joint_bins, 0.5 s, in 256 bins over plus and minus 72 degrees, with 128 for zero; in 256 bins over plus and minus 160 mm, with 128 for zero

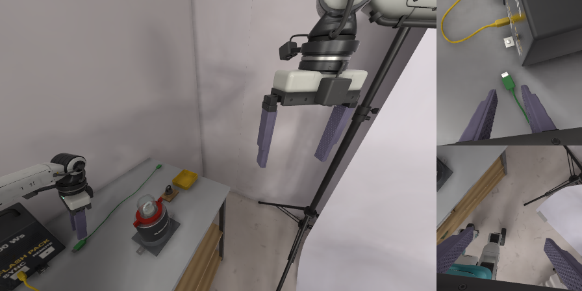R joints 144 43 -113 101 -50 99 -127, 387 -211 1210, 0 0 -100, 0 -100 0, 128. L joints 81 43 -96 57 -97 91 153, 523 429 868, -21 19 -96, 68 73 0, 44. Torso joints 398. Base. Camera 159 -14 1391, 85 -13 -51, -16 -99 0

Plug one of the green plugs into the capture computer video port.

128 128 128 128 128 128 128 255 119 129 127 125 126 118 127 87 128 128 128 128
